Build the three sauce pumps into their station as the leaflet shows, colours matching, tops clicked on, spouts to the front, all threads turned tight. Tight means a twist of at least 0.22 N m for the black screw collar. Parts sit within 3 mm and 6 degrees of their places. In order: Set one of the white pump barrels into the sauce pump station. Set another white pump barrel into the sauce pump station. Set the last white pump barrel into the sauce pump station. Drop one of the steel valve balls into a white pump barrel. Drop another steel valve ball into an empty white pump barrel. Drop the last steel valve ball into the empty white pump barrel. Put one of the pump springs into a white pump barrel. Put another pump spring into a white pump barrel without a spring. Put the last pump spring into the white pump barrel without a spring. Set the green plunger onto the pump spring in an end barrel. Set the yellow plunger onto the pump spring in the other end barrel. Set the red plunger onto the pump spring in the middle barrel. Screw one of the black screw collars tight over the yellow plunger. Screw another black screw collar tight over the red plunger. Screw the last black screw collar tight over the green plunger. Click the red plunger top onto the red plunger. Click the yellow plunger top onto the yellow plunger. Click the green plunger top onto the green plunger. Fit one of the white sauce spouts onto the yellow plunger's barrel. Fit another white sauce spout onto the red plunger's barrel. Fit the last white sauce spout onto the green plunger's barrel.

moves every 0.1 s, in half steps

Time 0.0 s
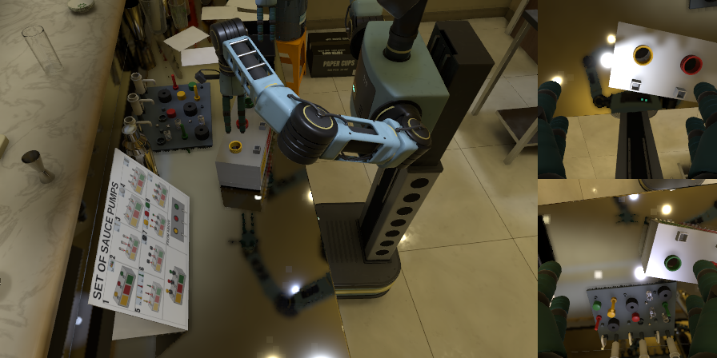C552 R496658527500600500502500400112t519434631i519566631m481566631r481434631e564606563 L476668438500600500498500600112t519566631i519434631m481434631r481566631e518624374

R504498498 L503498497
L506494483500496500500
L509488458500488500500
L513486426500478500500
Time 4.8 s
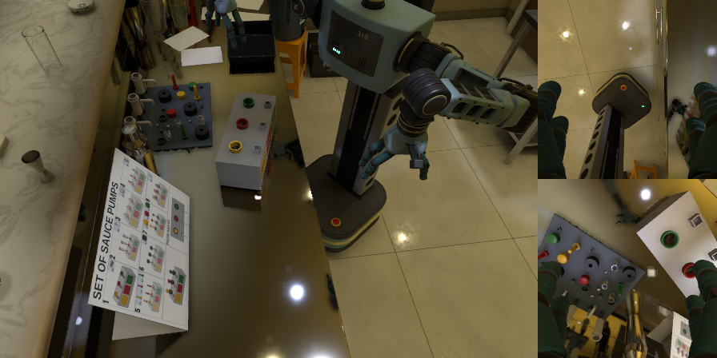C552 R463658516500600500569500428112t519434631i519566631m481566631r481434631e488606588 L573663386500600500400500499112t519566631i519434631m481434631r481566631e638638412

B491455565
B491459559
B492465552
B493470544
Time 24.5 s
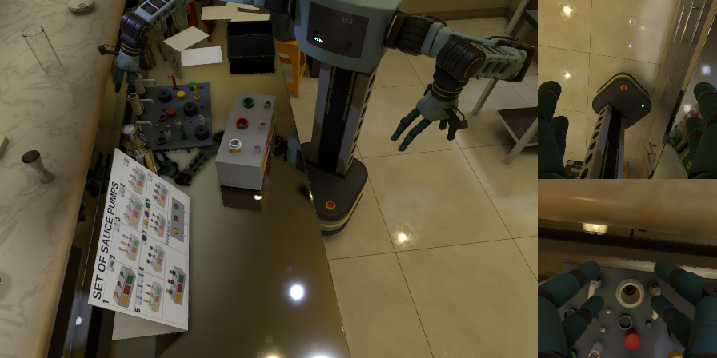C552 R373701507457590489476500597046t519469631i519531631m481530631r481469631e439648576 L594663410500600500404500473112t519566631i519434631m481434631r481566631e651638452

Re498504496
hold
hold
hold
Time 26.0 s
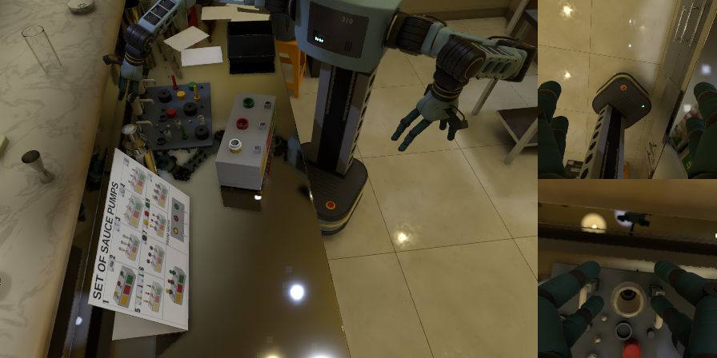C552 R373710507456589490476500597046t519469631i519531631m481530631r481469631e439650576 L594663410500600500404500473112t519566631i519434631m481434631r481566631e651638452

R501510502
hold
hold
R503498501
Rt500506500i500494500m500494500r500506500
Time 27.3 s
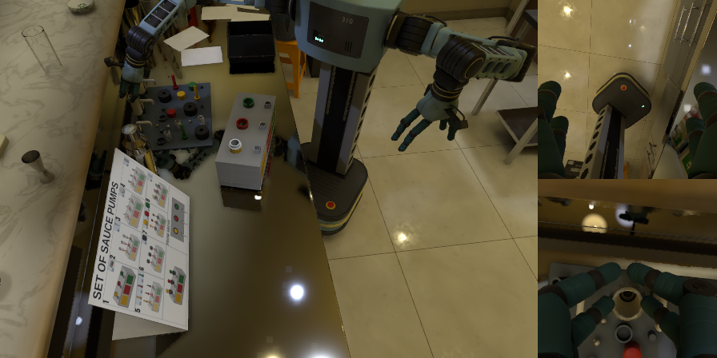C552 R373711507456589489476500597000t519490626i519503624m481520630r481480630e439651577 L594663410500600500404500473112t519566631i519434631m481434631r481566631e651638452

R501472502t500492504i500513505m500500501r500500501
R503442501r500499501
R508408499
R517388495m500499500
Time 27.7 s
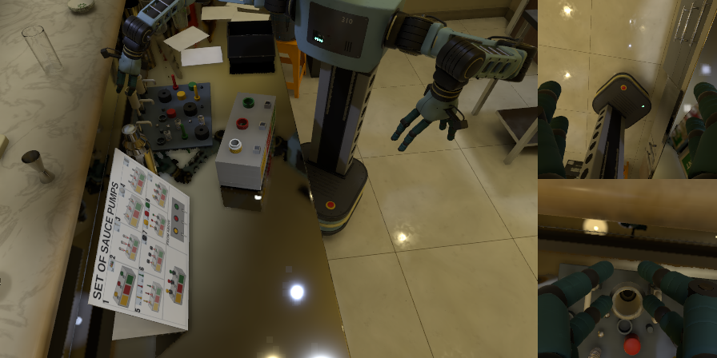C552 R374701507456589489476501597022t519480631i519518631m481522632r481478631e439649578 L594663410500600500404500473112t519566631i519434631m481434631r481566631e651638452

R543388485500496500500t500499500i500504501r500502500
R572400475500492500500m500498499
R597418467502488499500e504476505
R612434461502488499500m500497499r500503500
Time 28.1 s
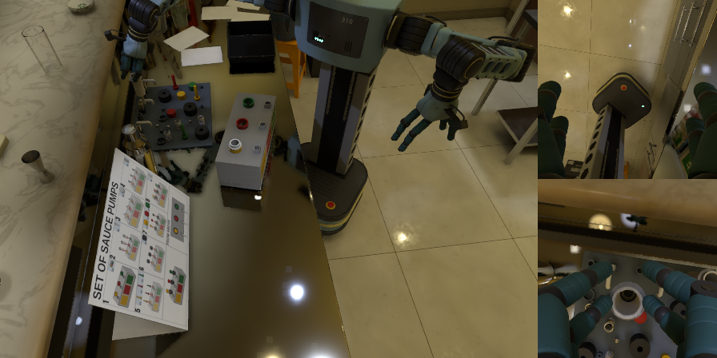C552 R386684502456589486471500596024t519480631i519520631m481522631r481478632e440646579 L594663410500600501404500473112t519566631i519434631m481434631r481566631e651638452

R619448458502488499500
R625458456502486499500r500503499
R626464455501486497500r500504499
R628470455501486497500m500497499
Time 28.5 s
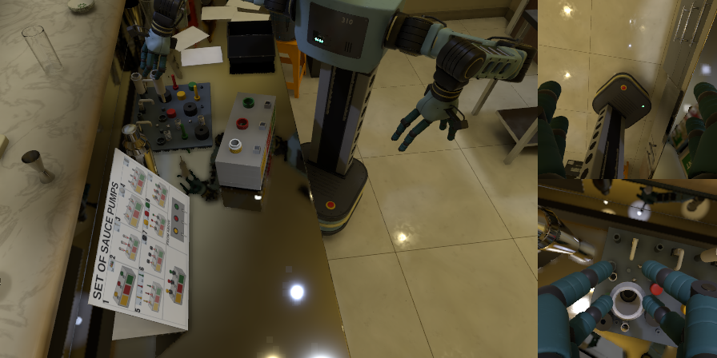C552 R407676494457589483464500593024t519480631i519520631m481522631r481478632e440643578 L594663410500600501404500473112t519566631i519434631m481434631r481566631e650638452

R628474455499486498500r500504499
R630478454499486498500m500496499
R628482455501484497500e500468452
R630484454501484497500r500504498e503462445
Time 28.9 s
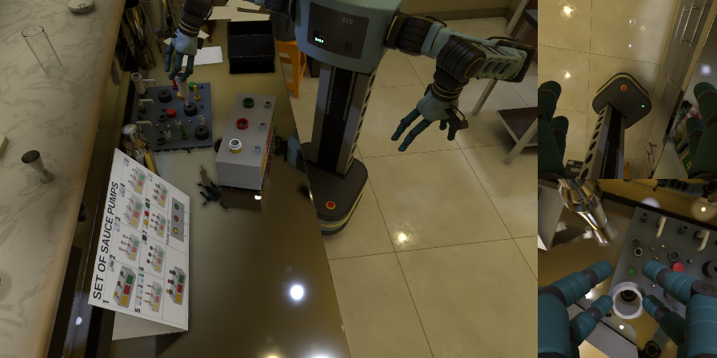C552 R430673485459589480456500590024t519480631i519520631m481522631r481478632e440639572 L594663410500600500404500473112t519566631i519434631m481434631r481566631e650638452

R630486454501486497500
R631490456499486498500m500495499r500504498
R631492456499484498500
R631494456499484498500r500505499
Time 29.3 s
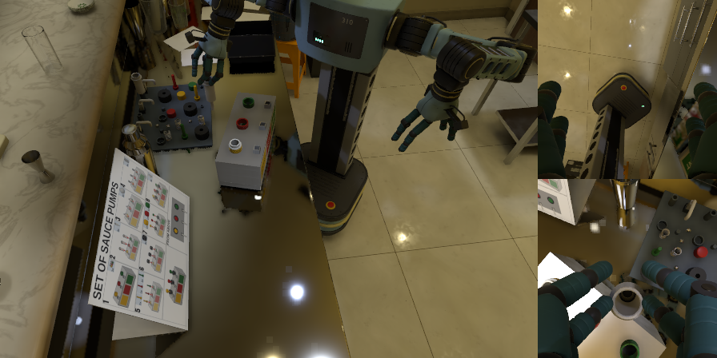C552 R452671477460589476448500585024t519480631i519520631m481521631r481478631e441633561 L594663410500600500404500473112t519566631i519434631m481434631r481566631e650638452

R628500455501486497500e524462415
R621506458501486497500m500495499
R593520469
R562528482499492498500
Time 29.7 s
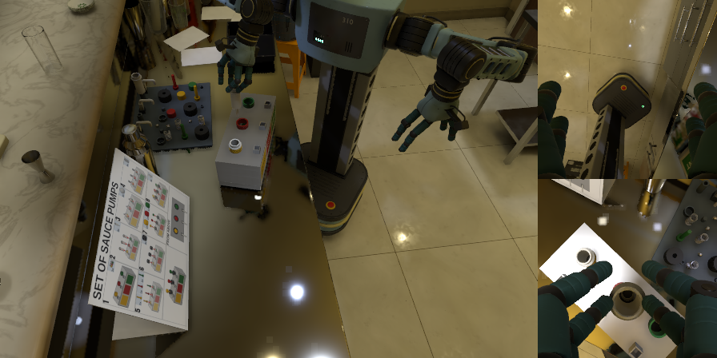C552 R471672470462589474442499582024t519480631i519520631m481521631r481479631e446627547 L594663410500600501404500473112t519566631i519434631m481434631r481566631e651638452

R529524492m500494499
Rr500506499
R502504504
hold
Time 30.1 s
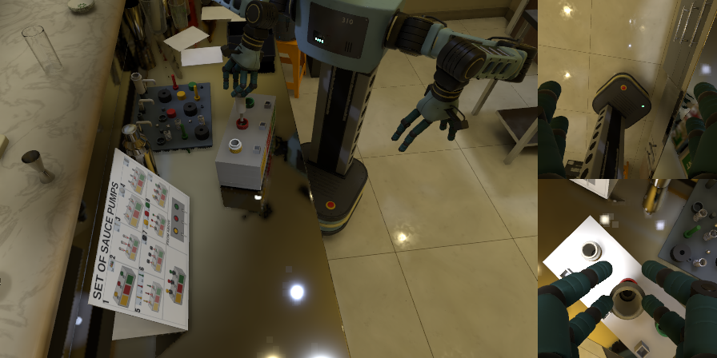C552 R474675469463589473441500581024t519480631i519520631m481521632r481479631e446628544 L594663410500600500404500473112t519566631i519434631m481434631r481566631e651638452

Rm500494498
R501500502
hold
R499500503r500507498
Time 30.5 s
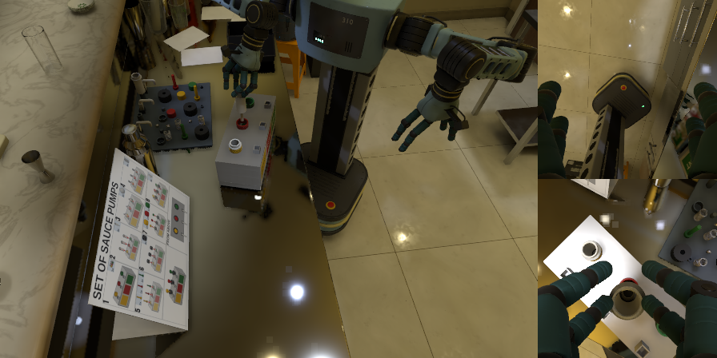C552 R474675469463589473441500581024t519480631i519520631m481521631r481478631e446628544 L594663410500600501404500473112t519566631i519434631m481434631r481566631e651638452

R497500503
Rm500494498
hold
hold
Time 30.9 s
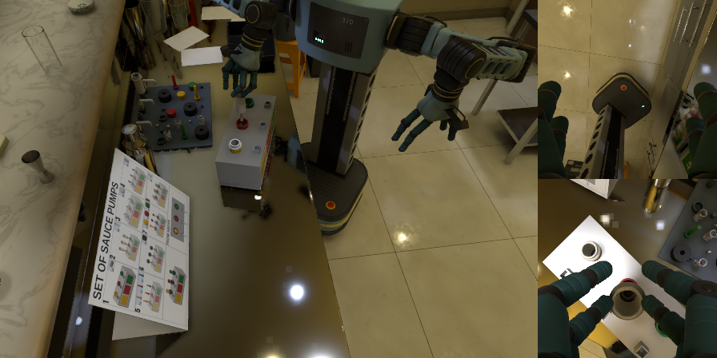C552 R473675469464589473441500581024t519480631i519520631m481521631r481479631e446628544 L594663410500600501404500473112t519566631i519434631m481434631r481566631e651638452

R500502506r500507498
R501506508497500499500
R501520508m500493498r500508498
R500534506
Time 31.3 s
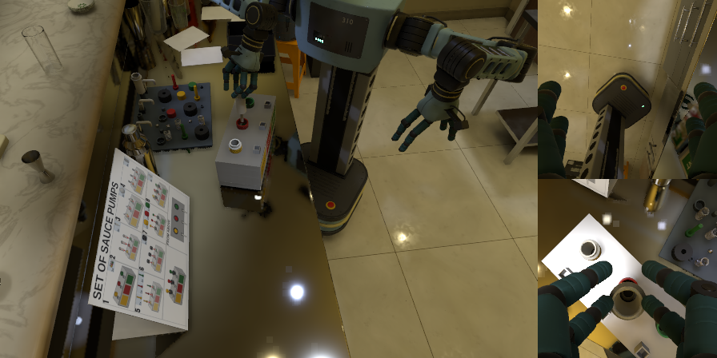C552 R474677470464589472441501581024t519480631i519520631m481521631r481479631e446628545 L594663410500600501404500473112t519566631i519434631m481434631r481566631e651638452

R500540504498500501500
R499538503r500508497
R501536502
R502534504
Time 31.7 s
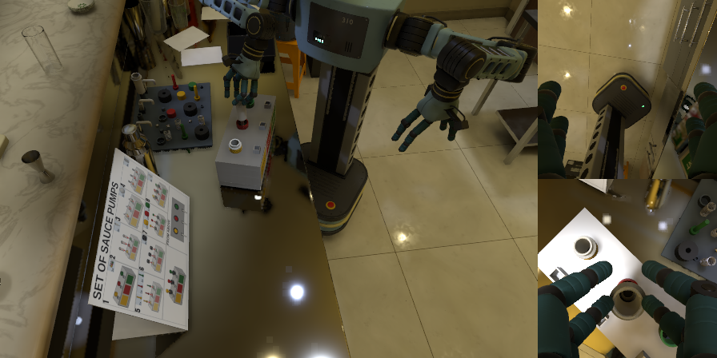C552 R474684470463589472441501581024t519480631i519520631m481521631r481479631e445631545 L594663410500600501404500473112t519566631i519434631m481434631r481566631e651638452

R502528504
R499522503
R499518503m500492498
R499514503
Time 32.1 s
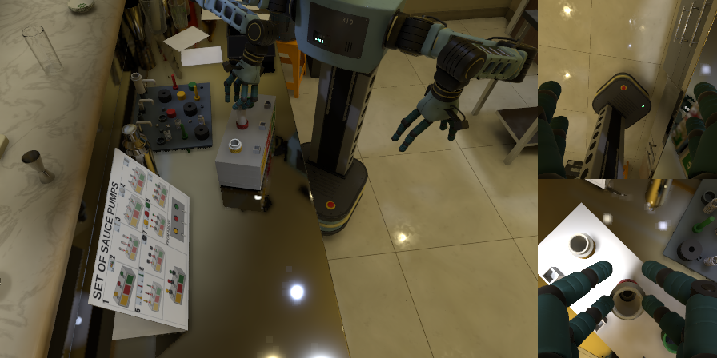C552 R473688470463589472441501581024t519480631i519520631m481521631r481479631e444633544 L594663410500600501404500473112t519566631i519434631m481434631r481566631e651638452

R502510504r500508498
hold
hold
hold
R499516503
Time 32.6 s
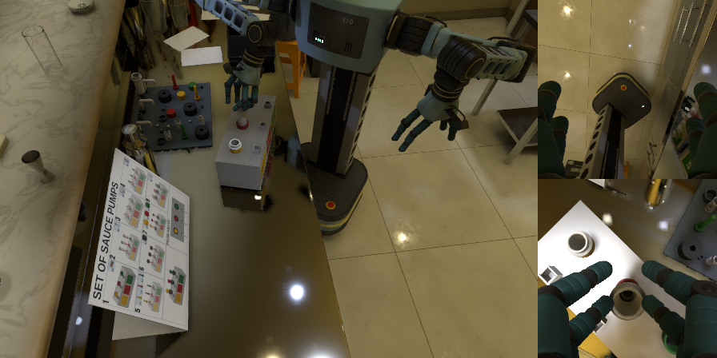C552 R474689470464589472441501581024t519480631i519520631m481521631r481479631e444634544 L594663410500600501404500473112t519566631i519434631m481434631r481566631e651638452

R499536503m500491498
R499552503e499514492
R501556502
R501552502
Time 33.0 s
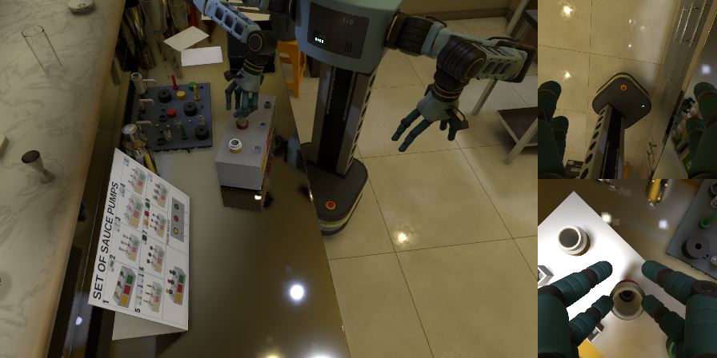C552 R474697470463589472441501581024t519480631i519520631m481521631r481479631e444636542 L594663410500600501404500473112t519566631i519434631m481434631r481566631e651638452

R502542504
R500530504m500491497
R500518504r500509498
R499508503
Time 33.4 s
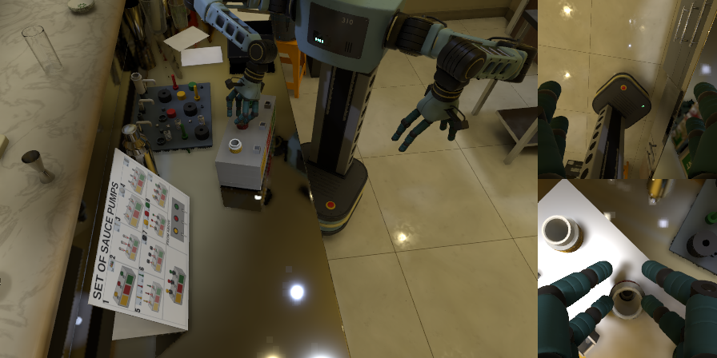C552 R474703470463589472441501581024t519480631i519520631m481521631r481479631e444638541 L594663410500600501404500473112t519566631i519434631m481434631r481566631e651638452

hold
hold
hold
Rt500489500i500511500m500503499r500498499
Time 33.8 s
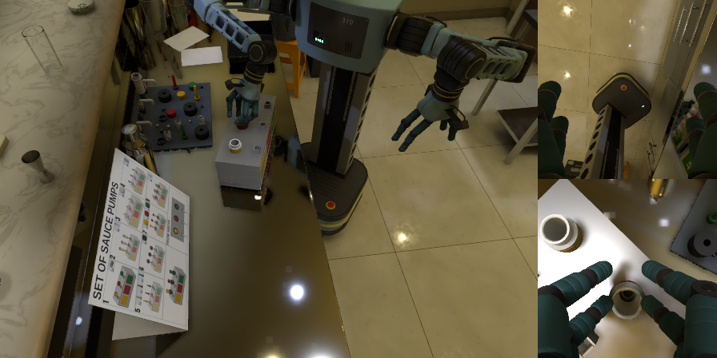C552 R474704470464589472441501581025t519479631i519521631m481520631r481479631e444639541 L594663410500600501404500473112t519566631i519434631m481434631r481566631e651638452

Rm500505499r500496499
Rm500507499r500495499
Rt500497500m500507500r500494500
Rm500506501r500494501
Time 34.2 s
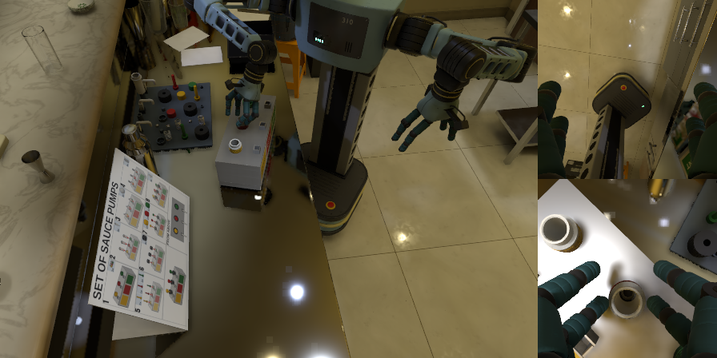C552 R474704470464589472441501581046t519469631i519531631m481527630r481473631e444639541 L594663410500600501404500473112t519566631i519434631m481434631r481566631e651638452

hold
Rm500503501r500497500
Rr500498500
Rm500501500
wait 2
R499476503
